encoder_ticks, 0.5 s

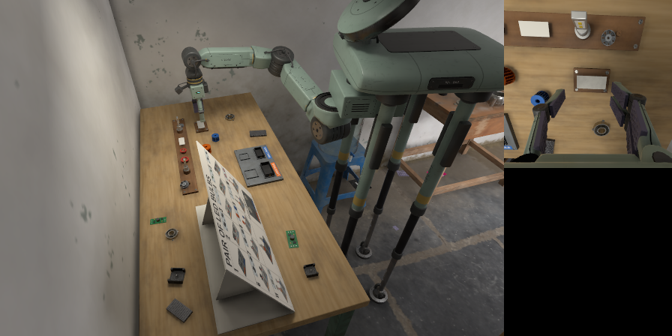R joints 67 111 -86 82 -70 97 0, 736 -225 954, -1 0 -100, 28 -96 -1, 76. Torso joints 598. Base. Camera 506 960 1657, 1 -76 -65, -100 1 -3
2816,3307,1073,2983,1255,3154,2053,76,598,0,0,2048

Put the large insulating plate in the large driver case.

2812,3298,1062,2976,1242,3138,2063,76,598,0,0,2048
